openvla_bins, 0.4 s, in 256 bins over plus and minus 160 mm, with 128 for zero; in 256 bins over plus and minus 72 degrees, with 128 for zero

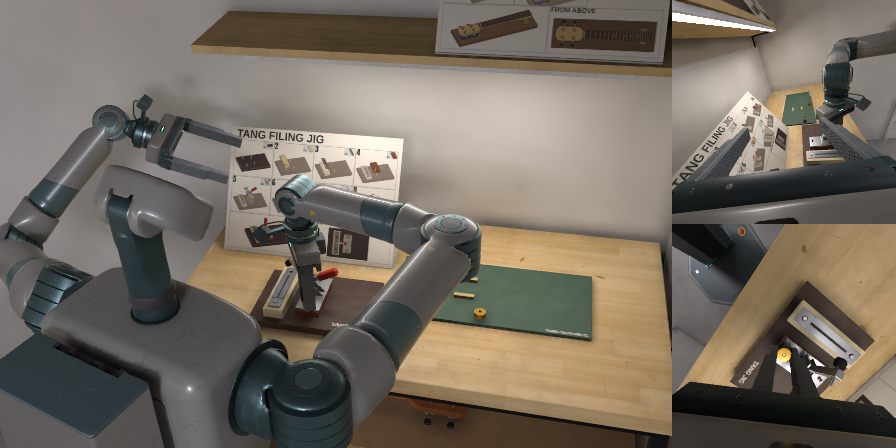R -59 162 1681, 6 83 55, -25 -52 82, 22. L -228 -140 1702, 96 28 9, -11 62 -78, 128. Base. Camera 1114, -6 -83 -55

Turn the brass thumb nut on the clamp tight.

128 128 128 132 193 171 33 128 128 128 128 128 128 255 128 128 128
